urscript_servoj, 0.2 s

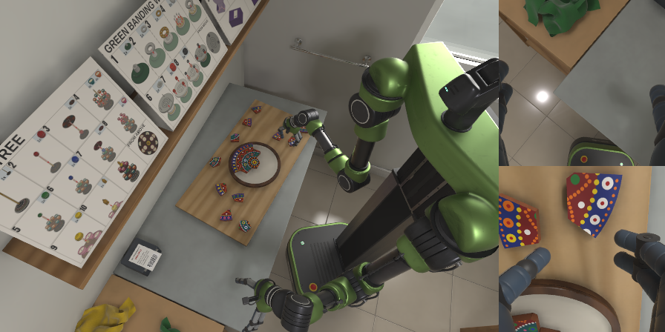R joints 70 -17 117 20 -66 150, 227 -522 67, 1 1 -100, -74 68 0, 60, tips 0 -39 145, 12 38 147, -12 38 147. L joints 15 12 125 48 -105 92, 575 260 315, 57 4 -82, 7 -100 0, 126, tips 0 75 145, 12 -74 147, -12 -74 147. Torso joints 692. Base. Camera 579 374 1357, -8 -51 -86, -99 15 0
servoj([1.2272, -0.2901, 2.0478, 0.3465, -1.1470, 2.6195]) # right
rq_move(135) # right
set_thumb([0.000, -0.039, 0.145]) # right
set_index([0.012, 0.038, 0.147]) # right
set_middle([-0.012, 0.038, 0.147]) # right
servoj([0.2697, 0.2058, 2.1850, 0.8330, -1.8258, 1.6102]) # left
rq_move(0) # left
set_thumb([0.000, 0.075, 0.145]) # left
set_index([0.012, -0.074, 0.147]) # left
set_middle([-0.012, -0.074, 0.147]) # left
set_torso([0.692])
set_base([0.000, 0.000, 0.0000])

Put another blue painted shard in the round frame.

servoj([1.2948, -0.2961, 2.0360, 0.2636, -1.0945, 2.7273]) # right
rq_move(133) # right
servoj([0.2693, 0.2067, 2.1844, 0.8325, -1.8265, 1.6112]) # left
